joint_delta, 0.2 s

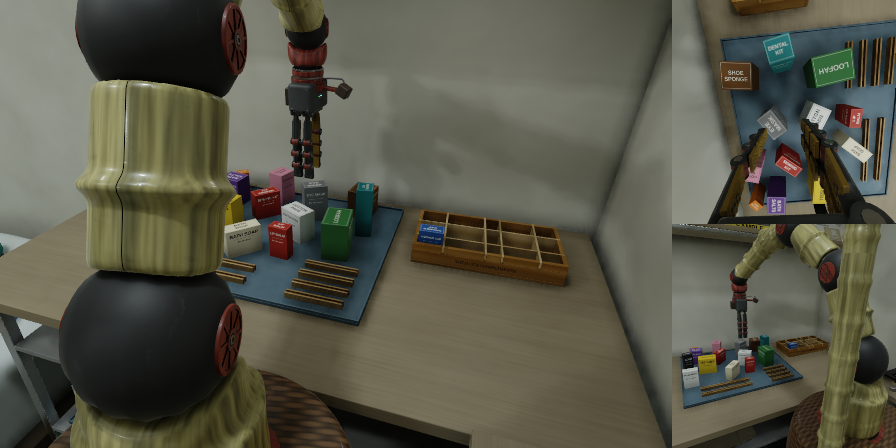R joints 2 25 22 72 -1 61 -76, 700 -25 158, -1 -1 -100, -96 27 0, 55. Torso joints 143. Base. Camera -209 -159 515, 87 7 -49, 9 -100 1

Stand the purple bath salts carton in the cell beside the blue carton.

R450546481450505523558500 B500500500
